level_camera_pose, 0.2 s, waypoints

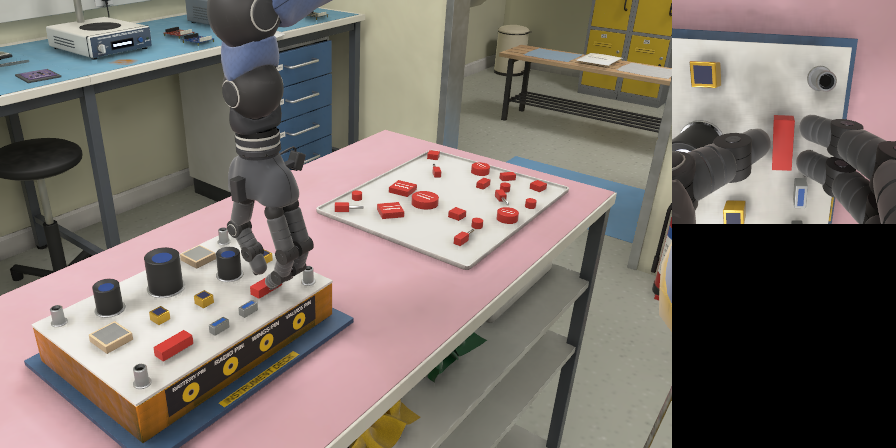R -97 503 831, 3 100 -2, 75 -4 -66, 21, tips 0 -22 176, 15 21 178, -15 21 177. Base. Camera 616, 0 46 89, 100 0 0
R476626458503600498575496434021t500500500i500500500m500500500 B500500500

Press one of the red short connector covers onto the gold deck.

R480621463503600498573496432024t500498501m500501500
